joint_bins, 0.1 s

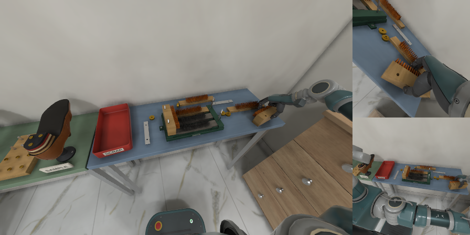R joints 71 84 -75 72 113 -56 -42, 514 -539 846, 0 0 -100, 93 38 0, 52, tips 15 13 125, 23 80 126, 6 80 125, -10 42 56, -22 42 51. Torso joints 580. Base. Camera 130 -15 1300, 66 -7 -75, -11 -99 0

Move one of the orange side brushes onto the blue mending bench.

128 128 128 128 128 128 128 98 128 126 128 128 129 128 128 129 128 128 128 128 128 128 128 128 128 128 128
